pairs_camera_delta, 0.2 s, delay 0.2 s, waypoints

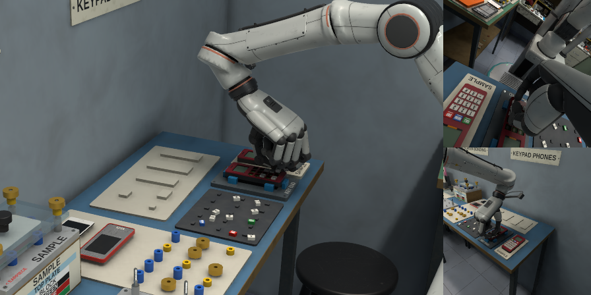R 126 52 1631, -1 89 45, 89 21 -39, 0, tips 24 53 155, 27 78 157, 9 63 92, -15 60 81, -31 59 74. Base. Camera 705, 5 -92 -38

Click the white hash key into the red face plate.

position x=+0 y=+2 z=+1 rotation rx=+0.1 ry=-0.2 rz=+0.1 thumb thumb_x=+1 thumb_y=+5 thumb_z=-2 index index_x=+1 index_y=-5 index_z=-2 middle middle_x=+0 middle_y=+0 middle_z=+0 ring ring_x=+0 ring_y=+0 ring_z=+0 little little_x=+1 little_y=-1 little_z=+1 | base forward=+0 left=+0 turn_left=+0.0
